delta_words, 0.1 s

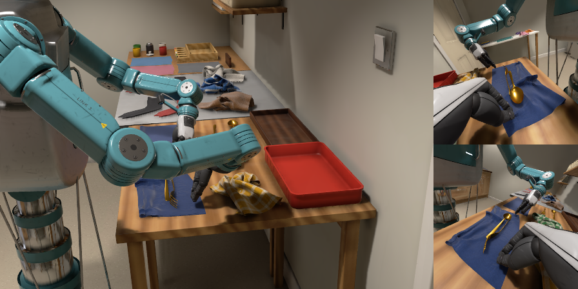R -75 568 1100, -42 90 -10, -22 0 97, 0, tips 15 40 125, 17 51 126, 6 44 72. L -150 573 1346, -40 90 -16, -36 0 93, 0, tips 15 -41 124, 17 -52 126, 7 -44 68. Base. Camera 603, -1 37 93, 100 3 0

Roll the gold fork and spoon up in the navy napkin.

R right 1 down 1 near 1 tipaway 1 tipright 4t500489500i499514502m500500501 L right 0 tipaway 2 ccw 1 tipright 4 open 2t500512500i499484502m500500505 B500500500
